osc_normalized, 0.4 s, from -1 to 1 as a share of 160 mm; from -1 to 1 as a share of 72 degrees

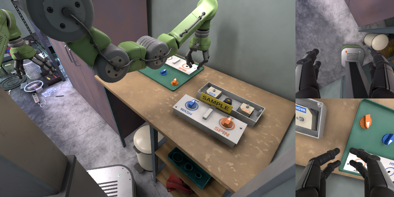R 367 -654 89, -1 0 -100, 58 81 0, 23, tips 19 -19 147, 18 20 147, -18 20 147, -18 -19 147. L 430 160 107, 0 0 -100, 0 -100 0, 126, tips 18 74 147, 18 -74 147, -18 -74 147, -18 74 147. Base. Camera -286 -339 524, 72 -6 -70, -13 -99 -5

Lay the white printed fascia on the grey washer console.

[0.631, 0.221, 0.013, -0.008, -0.001, -0.166, 0.63, 0.000, 0.000, 0.000, 0.000, 0.000, 0.000, 0.000, 0.000, 0.000, 0.000, 0.000, 0.000, 0.000, 0.000, 0.000, 0.000, 0.000, 0.000, -1.00, 0.000, 0.000, 0.000, 0.000, 0.000, 0.000, 0.000, 0.000, 0.000, 0.000, 0.000, 0.000, 0.000, 0.000, 0.000]
